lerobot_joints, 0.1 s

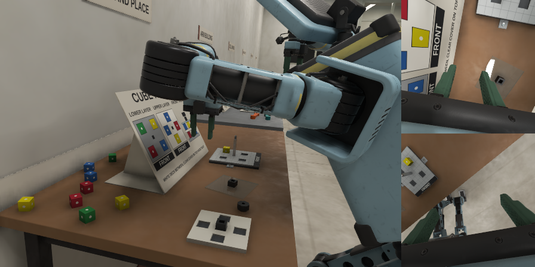R joints 154 58 -81 112 -58 115 -117, 393 -286 331, 0 1 -100, 0 -100 -1, 110. L joints 137 53 -96 121 99 -83 0, 454 202 139, 7 -12 -99, -93 -38 -2, 43. Torso joints 330. Base. Camera -92 866 352, 62 -75 -24, -76 -65 5
{"right_j1.pos": 154.0, "right_j2.pos": 57.6, "right_j3.pos": -80.8, "right_j4.pos": 111.9, "right_j5.pos": -58.1, "right_j6.pos": 115.1, "right_j7.pos": -116.8, "right_grip.pos": 100, "left_j1.pos": 136.9, "left_j2.pos": 52.8, "left_j3.pos": -95.8, "left_j4.pos": 121.0, "left_j5.pos": 99.2, "left_j6.pos": -82.7, "left_j7.pos": -0.1, "left_grip.pos": 39, "t1.pos": 330.3, "forward.pos": 0.0, "left.pos": 0.0, "turn_left.pos": 0.0}

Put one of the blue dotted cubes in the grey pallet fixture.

{"right_j1.pos": 154.0, "right_j2.pos": 57.5, "right_j3.pos": -80.8, "right_j4.pos": 111.9, "right_j5.pos": -58.0, "right_j6.pos": 115.1, "right_j7.pos": -116.8, "right_grip.pos": 100, "left_j1.pos": 136.8, "left_j2.pos": 63.1, "left_j3.pos": -96.2, "left_j4.pos": 124.2, "left_j5.pos": 99.3, "left_j6.pos": -83.0, "left_j7.pos": -8.1, "left_grip.pos": 39, "t1.pos": 330.0, "forward.pos": -0.2, "left.pos": 0.1, "turn_left.pos": 0.0}
